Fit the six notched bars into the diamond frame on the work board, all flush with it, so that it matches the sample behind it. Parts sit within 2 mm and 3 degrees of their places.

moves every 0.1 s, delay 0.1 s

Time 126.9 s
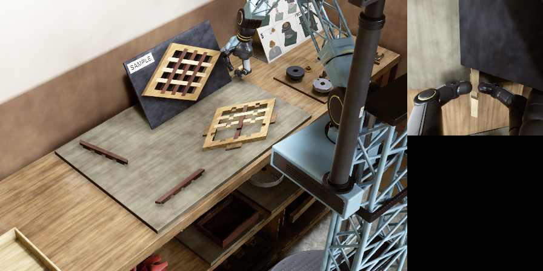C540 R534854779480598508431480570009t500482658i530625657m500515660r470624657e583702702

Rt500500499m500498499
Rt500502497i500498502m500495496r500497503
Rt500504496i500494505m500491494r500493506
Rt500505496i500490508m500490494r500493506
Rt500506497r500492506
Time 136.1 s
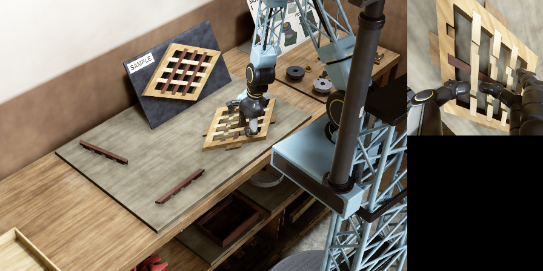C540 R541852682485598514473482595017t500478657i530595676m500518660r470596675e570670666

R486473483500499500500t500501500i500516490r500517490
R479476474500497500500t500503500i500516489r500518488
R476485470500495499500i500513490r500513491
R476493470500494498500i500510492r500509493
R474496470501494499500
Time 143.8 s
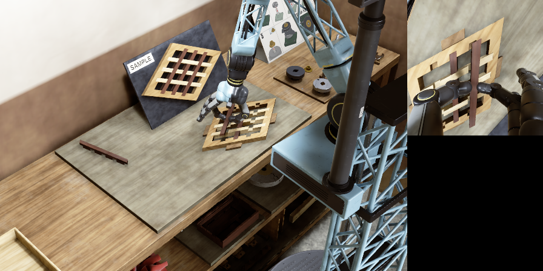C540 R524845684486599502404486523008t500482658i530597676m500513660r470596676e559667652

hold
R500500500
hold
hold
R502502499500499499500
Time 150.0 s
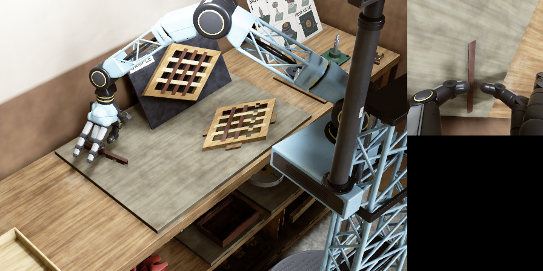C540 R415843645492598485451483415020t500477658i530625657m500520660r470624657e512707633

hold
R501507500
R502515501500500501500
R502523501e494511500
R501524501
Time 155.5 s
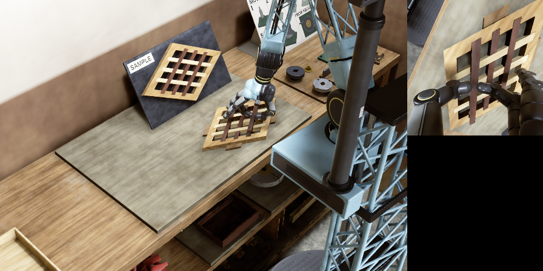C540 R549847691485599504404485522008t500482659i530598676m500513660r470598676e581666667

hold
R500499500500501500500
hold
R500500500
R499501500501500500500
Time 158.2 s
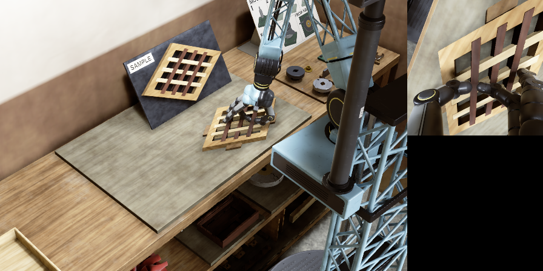C540 R549852691487599507404486523008t500482659i530598675m500513660r470598676e579671673

hold
R499501502
R500501501
R500502502
R501502502
R501501503
hold
R500501502
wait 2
R500500500
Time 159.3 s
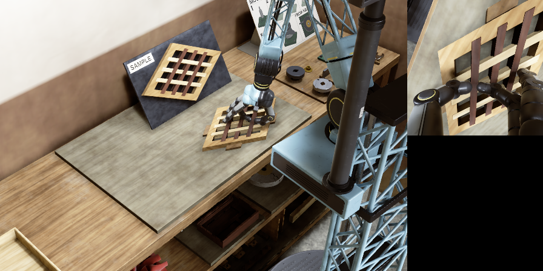C540 R549852691487599507404486523008t500482659i530599675m500513660r470598676e579671673

hold
hold
hold
R500500500
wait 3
Rt500505497m500493497r500501499
Rt500501499i500500499m500498499r500500499
Rt500499500i500501500m500501500r500500501
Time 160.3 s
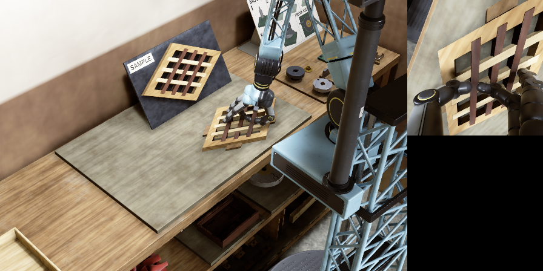C540 R549852691487599507404486523008t500482659i530599675m500513660r470598675e580671673

Ri500501500r500500501
Rt500498500i500500501m500502500r500499501
hold
Rt500496500m500504500r500498500
Rt500495500i500507495m500506500r500515491
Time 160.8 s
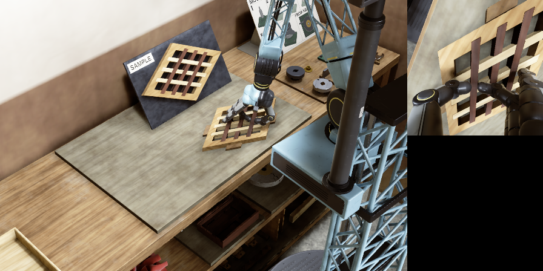C540 R549852691487599507404486523011t500480659i530600675m500515660r470595678e579671673

Rt500497500i500518488r500522486
Rt500498499i500515490r500527482
Ri500517488r500522483
Ri500508493r500513489
Ri500508493r500509492
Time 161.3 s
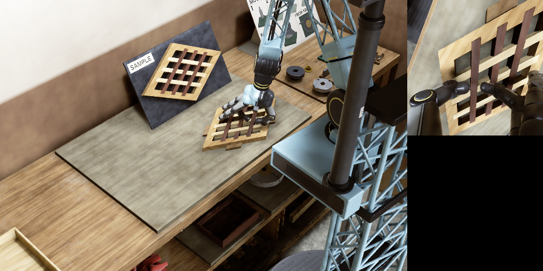C540 R549852691487599507404486523020t500477658i530618663m500520661r470618663e579671672

Ri500505495r500503497
hold
Ri500502498r500503497
Rr500503497
R500499500t500497501m500502500r500504497
R500494501t500493501m500505500
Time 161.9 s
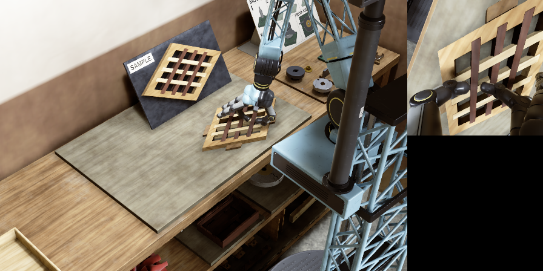C540 R549852691487599507404486523020t500477657i530624657m500521661r470617663e579671672

R499486502t500490501m500509500
R497476501500500499500t500489501m500511499r500505496
R495470498r500505496e487478457
R492471496499500498500m500505500r500504496e485481457
R492477496498500496500t500498500e483487462
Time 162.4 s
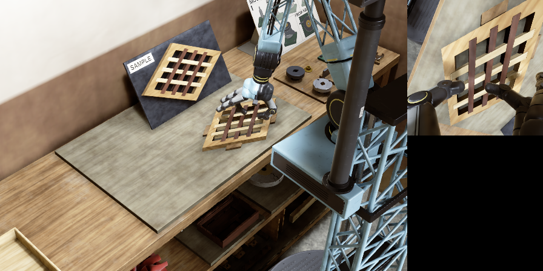C540 R548844692488599507404486523041t500466659i530624657m500531660r470622659e576664661

R491480497498500495500t500500499r500503497e483490467
R490481497498500495500t500500499r500503497e487492470
R489478495497501495500e490492471
R484474494497501494500e493491470
R482473493497500494500e494491472
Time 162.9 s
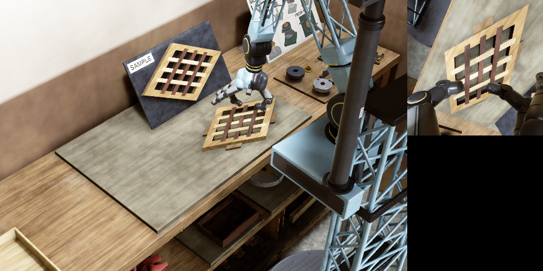C540 R543832689494600503403494524045t500465658i530624657m500533660r470621660e571658644

R484478494r500503497
R490487496499500498500
hold
Rr500503497
hold
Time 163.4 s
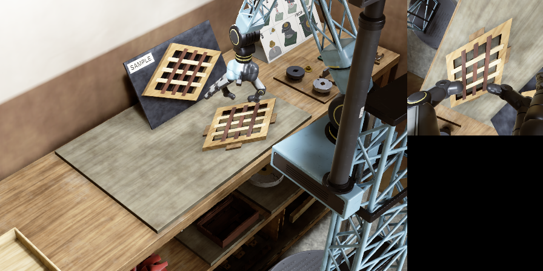C540 R537823687500600501403500524045t500465658i530624657m500533660r470620662e569655635

Rr500503497
Rr500503497
Rr500506494
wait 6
R500499500
hold
hold
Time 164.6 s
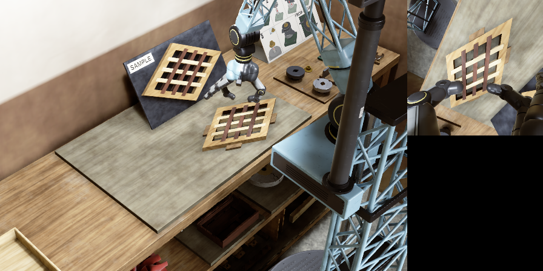C540 R537823687500600501403500524045t500465658i530624657m500533660r470619662e569655635

hold
hold
hold
hold
hold
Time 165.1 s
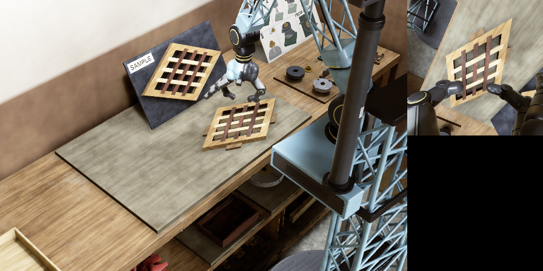C540 R537823687500600501403500524045t500465658i530624657m500533660r470619662e570655635

done
